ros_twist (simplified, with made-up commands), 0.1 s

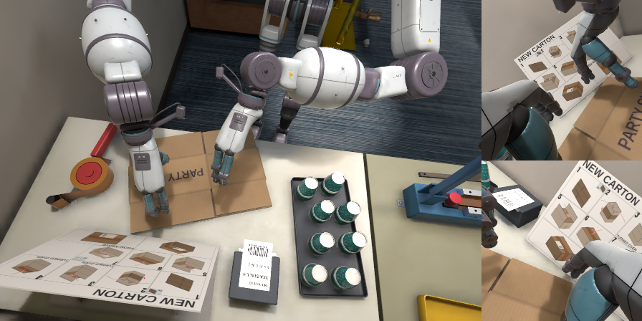R 843 -163 116, -12 -4 -99, 92 36 -13, 119, tips 21 -14 152, 30 130 154, 6 130 155. L 730 -17 144, 16 -2 -99, -99 1 -16, 105, tips 22 5 153, 30 -120 155, 6 -121 154. Base. Camera 1032 104 784, -44 -12 -89, -33 95 3

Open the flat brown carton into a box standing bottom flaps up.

right_twist: {linear: {x: 0.074, y: 0.100, z: -0.136}, angular: {x: 0.00, y: 0.00, z: 0.00}}
right_gripper: {position: 0.119}
right_thumb: {thumb_x: 0.000, thumb_y: 0.000, thumb_z: 0.000}
right_index: {index_x: 0.000, index_y: 0.000, index_z: 0.000}
right_middle: {middle_x: 0.000, middle_y: 0.000, middle_z: 0.000}
left_twist: {linear: {x: -0.118, y: -0.094, z: -0.060}, angular: {x: -0.18, y: -0.47, z: 0.03}}
left_gripper: {position: 0.086}
left_thumb: {thumb_x: -0.004, thumb_y: -0.034, thumb_z: 0.003}
left_index: {index_x: 0.000, index_y: 0.035, index_z: 0.002}
left_middle: {middle_x: 0.000, middle_y: 0.037, middle_z: 0.000}
cmd_vel: {linear: {x: 0.000, y: 0.000}, angular: {z: 0.00}}
